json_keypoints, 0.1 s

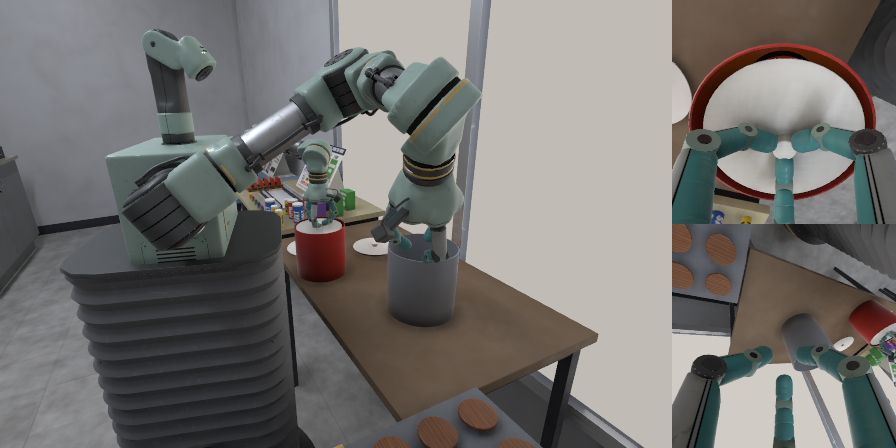R 428 -309 365, 17 47 -87, -14 88 45, 28, tips 0 -22 146, 19 11 147, -19 11 147. L 334 339 168, -2 1 -100, -40 -91 0, 16, tips 0 16 132, 14 -8 132, -14 -8 133. Base. Camera 229 -796 589, 13 93 -34, 99 -15 -3
{"right": {"points": [408.1, -365.4, 468.5, 431.8, -330.0, 353.8, 425.2, -287.8, 375.5], "thumb": [0.0, -21.8, 146.5], "index": [19.0, 11.2, 146.9], "middle": [-19.0, 11.2, 147.0]}, "left": {"points": [336.7, 338.0, 287.9, 326.5, 323.2, 167.9, 340.9, 355.8, 168.0], "thumb": [0.0, 16.3, 132.4], "index": [13.7, -7.6, 132.3], "middle": [-13.5, -7.6, 133.0]}, "base": [0.0, 0.0, 0.000]}

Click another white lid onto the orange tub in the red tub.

{"right": {"points": [408.1, -365.7, 468.5, 431.7, -330.4, 353.7, 425.0, -287.7, 375.7], "index": [19.3, 11.4, 147.0], "middle": [-19.3, 11.5, 147.1]}, "left": {"points": [337.0, 338.3, 284.7, 330.0, 330.1, 164.7, 338.5, 349.3, 164.7], "thumb": [0.0, 0.2, 120.3], "index": [-6.6, 3.2, 114.3], "middle": [7.8, 6.1, 112.8]}}
